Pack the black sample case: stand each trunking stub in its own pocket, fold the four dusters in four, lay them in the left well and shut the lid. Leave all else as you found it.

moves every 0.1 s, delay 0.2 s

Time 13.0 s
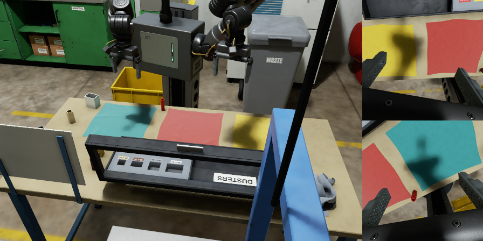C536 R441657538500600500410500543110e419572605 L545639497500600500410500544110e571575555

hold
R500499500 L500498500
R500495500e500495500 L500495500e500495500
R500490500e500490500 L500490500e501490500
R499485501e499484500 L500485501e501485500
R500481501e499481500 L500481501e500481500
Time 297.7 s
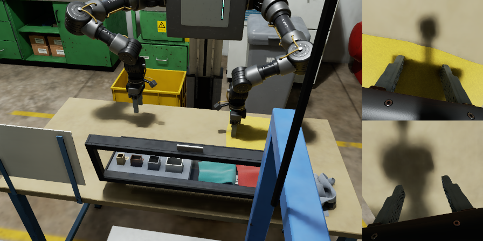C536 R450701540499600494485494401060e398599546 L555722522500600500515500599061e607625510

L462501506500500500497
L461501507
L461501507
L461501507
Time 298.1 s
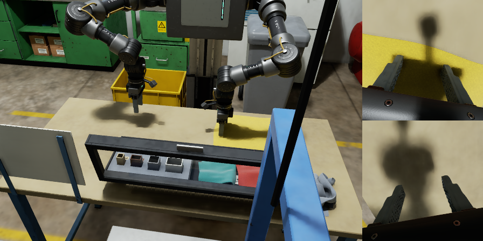C536 R450701540499600494485494401060e398599546 L540722525500600500515500599058e592627509

L462501506
L461501507
L461501507
L461501507500500500503
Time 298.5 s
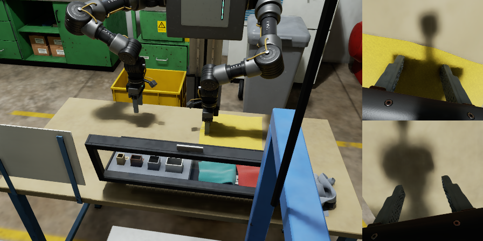C536 R450701540499600494485494401060e398599546 L526722527500600500515500599058e577629511

L461501507
L462501506
L464501506500500501497
L465501506
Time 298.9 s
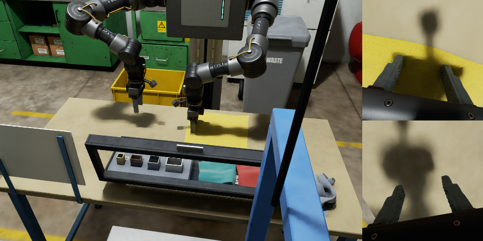C536 R450701540499600494485494401060e398599546 L510722529501600500515500599061e561630516

L468501506500500500490
L471501505
L475501504500500500510
L480501503
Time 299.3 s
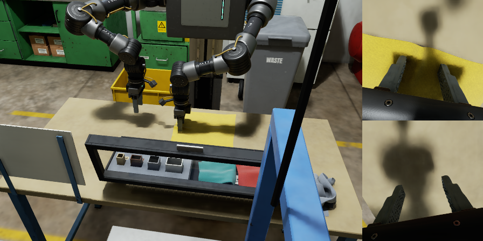C536 R450701540499600494485494401060e398599546 L496722531500600500515500599050e549630522

L485501502
L489501502
L494501501
L497501500
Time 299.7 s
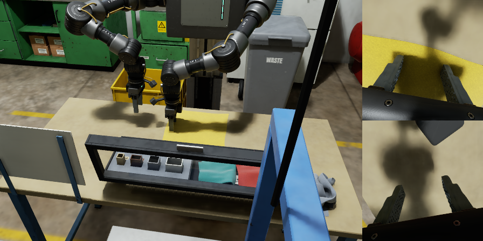C536 R450701540499600494485494401060e398599546 L488722533500600500515500599060e542629526

hold
hold
hold
L502498500
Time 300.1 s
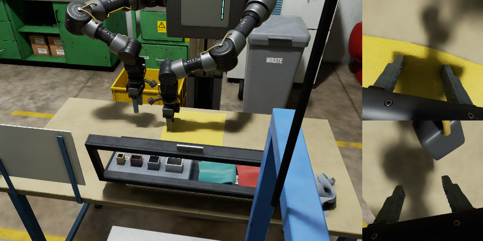C536 R450701540499600494485494401060e398599546 L487722533500600500515500599060e541629526

L503494499
L505488498
R501500500501500500500 L509485498
R503501500502500500500 L518485497499500501500e516486483
R506502499503500500500 L527487496e522483479
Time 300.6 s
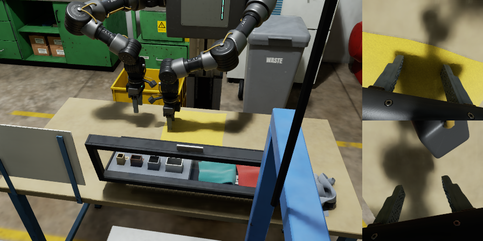C536 R450702540499600495485495401060e399599546 L489718533500600500515500599060e544627524

R509504499503500499500 L535489494500500500500e527480477
R513505498503500499500 L539492494e530484479
R520508497 L541495493e535491481
R526510496501500500500 L543499493e538497484
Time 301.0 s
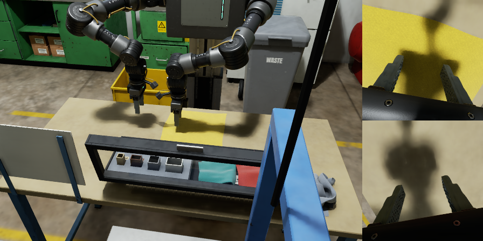C536 R452703539500600499484499401060e402600543 L500713531499600499515501599060e555620515

R531511495 L544501493
R532510494 L544501493
R531511494 L544501493
R531512495 L544501493
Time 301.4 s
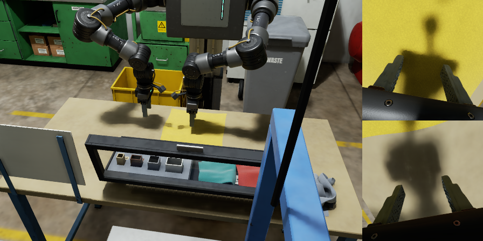C536 R463707537500600500485500401060e413605536 L517713528499600499515501599060e571619509

R530512496 L542502494
R529512496e530509487 L540503494
R524512496e526510491 L533506495
R519514497 L525509496
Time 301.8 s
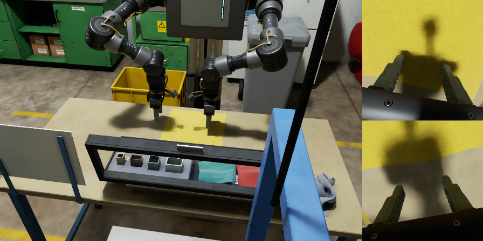C536 R476712535500600500484500401060e426610530 L535713525499600499515501599060e589619507

R511515499 L515512498
R505515499 L507514499
R501512500 L502512500
R500509500 L500509500
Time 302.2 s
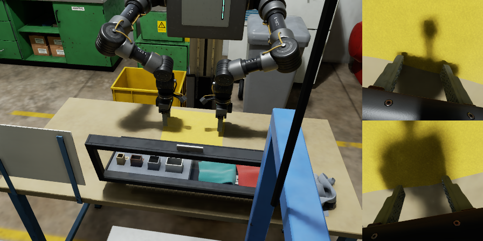C536 R483718534500600500484500401060e432616529 L544717524499600499515501599060e596622507

R500505500
hold
hold
L500500500
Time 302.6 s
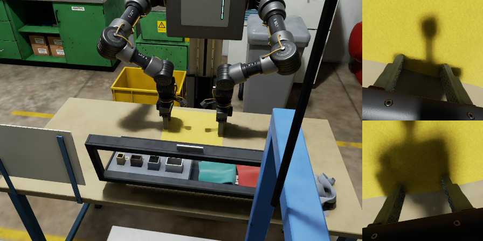C536 R483721534500600500484500401060e432618529 L545721524500600499515501599060e596623508

R499501500 L500501500
R500502500 L500502500
R500502500 L500503500
R500502501 L500503500
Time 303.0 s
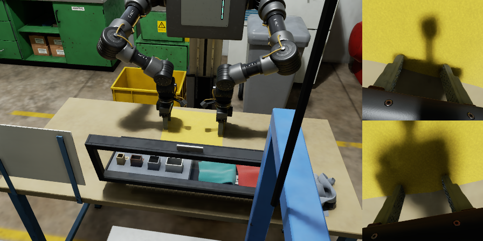C536 R483722534500600500484500401060e432618529 L545721524500600499515501599060e596624508

R500503501
R500503501500500500495 L500502500500500500495
L500503500
R500502500
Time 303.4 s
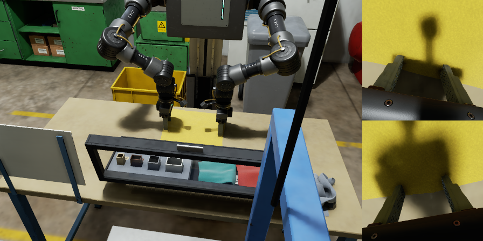C536 R483722534500600500484500401056e432618529 L545722524500600500515501599056e596624508

hold
hold
R500503500
L500502499
hold
R500502500
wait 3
R500503500
hold
hold
R500502500
hold
R500503500
L500503500
hold
R500502500 L500502499
hold
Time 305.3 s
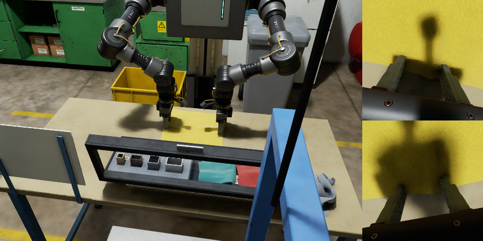C536 R483722534500600500484500401055e432618529 L545722524500600500515500599055e596624508

R500503500
hold
hold
R500502500 L500503500
hold
R500503500
L500502499
hold
hold
R500502500
L500503500
hold
R500503500
L500502499
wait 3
R500502500 L500503500
hold
R500503500
L500502499
hold
hold
R500502500 L500503500
hold
R500503500
L500502499
hold
R500503500500500500495 L500502500500500500495
R500502500 L500503500
hold
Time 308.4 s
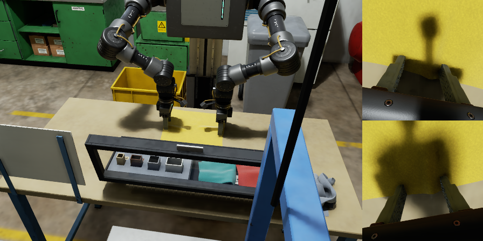C536 R483722534500600500484500401055e432618530 L545722524500600500515500599055e596624508

R500503500
L500502499
hold
hold
hold
